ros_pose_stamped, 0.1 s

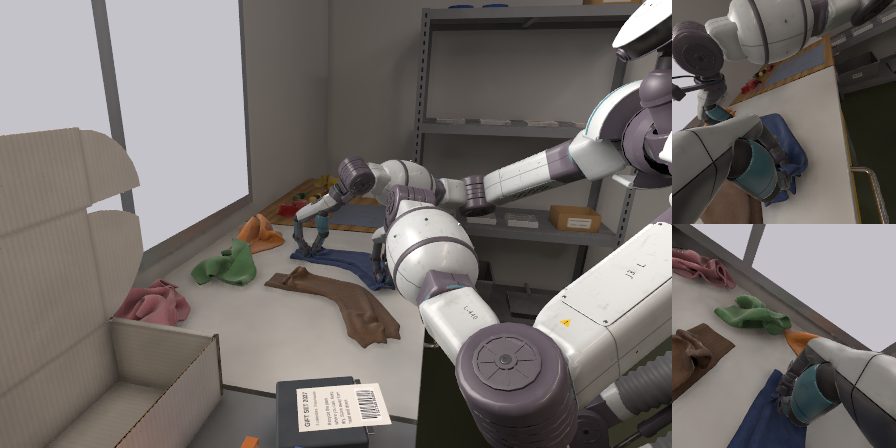R 858 -191 824, 4 1 -100, 100 0 4, 0, tips 21 50 152, 29 69 155, 6 67 153. L 622 -65 821, 1 -2 -100, -53 85 -3, 0, tips 21 -52 151, 29 -71 153, 6 -70 153. Base. Camera 538 893 1273, 21 -93 -31, -97 -23 1
right_pose: {position: {x: 0.8584, y: -0.1911, z: 0.8236}, orientation: {x: 0.707, y: 0.707, z: 0.015, w: 0.010}}
right_gripper: {position: 0.0000}
right_thumb: {thumb_x: 0.0213, thumb_y: 0.0497, thumb_z: 0.1518}
right_index: {index_x: 0.0293, index_y: 0.0690, index_z: 0.1545}
right_middle: {middle_x: 0.0058, middle_y: 0.0666, middle_z: 0.1531}
left_pose: {position: {x: 0.6222, y: -0.0654, z: 0.8211}, orientation: {x: -0.274, y: 0.962, z: -0.013, w: 0.003}}
left_gripper: {position: 0.0000}
left_thumb: {thumb_x: 0.0214, thumb_y: -0.0522, thumb_z: 0.1507}
left_index: {index_x: 0.0294, index_y: -0.0712, index_z: 0.1535}
left_middle: {middle_x: 0.0058, middle_y: -0.0697, middle_z: 0.1532}
base: {forward: 0.0000, left: 0.0000, turn_left: 0.000}

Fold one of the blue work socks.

right_pose: {position: {x: 0.8603, y: -0.1912, z: 0.8296}, orientation: {x: 0.707, y: 0.707, z: 0.014, w: 0.008}}
right_gripper: {position: 0.0023}
right_thumb: {thumb_x: 0.0213, thumb_y: 0.0437, thumb_z: 0.1528}
right_index: {index_x: 0.0303, index_y: 0.0720, index_z: 0.1545}
right_middle: {middle_x: 0.0058, middle_y: 0.0726, middle_z: 0.1541}
left_pose: {position: {x: 0.6222, y: -0.0653, z: 0.8181}, orientation: {x: -0.274, y: 0.962, z: -0.012, w: 0.001}}
left_thumb: {thumb_x: 0.0239, thumb_y: -0.0702, thumb_z: 0.1435}
left_index: {index_x: 0.0297, index_y: -0.0564, index_z: 0.1475}
left_middle: {middle_x: 0.0065, middle_y: -0.0643, middle_z: 0.1505}
base: {forward: 0.0001, left: 0.0000, turn_left: 0.000}
